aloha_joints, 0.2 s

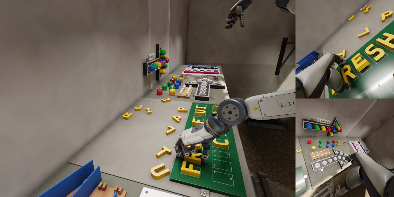R joints 99 10 -76 100 -117 102 -96, 516 58 461, 0 0 -100, 100 0 0, 96, tips 15 -12 123, 21 106 124, 4 106 125, -13 107 122, -28 104 102. L joints -64 7 42 114 31 -31 22, 71 532 27, 1 -1 -100, -64 -77 1, 53, tips 15 -10 124, 24 -80 125, 6 -78 125, -10 -43 56, -22 -42 51. Torso joints 883. Base. Camera -345 784 413, 91 -22 -34, -25 -97 -3
[-1.123, 0.114, 0.734, 1.994, 0.540, -0.537, 0.384, 0.55, 0.015, -0.010, 0.124, 0.024, -0.080, 0.125, 0.006, -0.078, 0.125, -0.010, -0.043, 0.056, -0.022, -0.042, 0.051, 1.721, 0.183, -1.334, 1.749, -2.034, 1.775, -1.683, 1.00, 0.015, -0.012, 0.123, 0.021, 0.106, 0.124, 0.004, 0.106, 0.125, -0.013, 0.107, 0.122, -0.028, 0.104, 0.102, 0.883, 0.000, 0.000, 0.000]

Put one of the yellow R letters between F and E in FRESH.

[-1.122, 0.117, 0.732, 1.991, 0.543, -0.539, 0.384, 0.65, 0.015, -0.005, 0.124, 0.024, -0.086, 0.125, 0.006, -0.086, 0.125, -0.010, -0.042, 0.058, -0.021, -0.042, 0.051, 1.722, 0.182, -1.334, 1.748, -2.034, 1.776, -1.683, 1.00, 0.015, -0.012, 0.123, 0.021, 0.106, 0.124, 0.004, 0.106, 0.125, -0.013, 0.107, 0.122, -0.028, 0.104, 0.102, 0.883, 0.000, 0.000, 0.000]
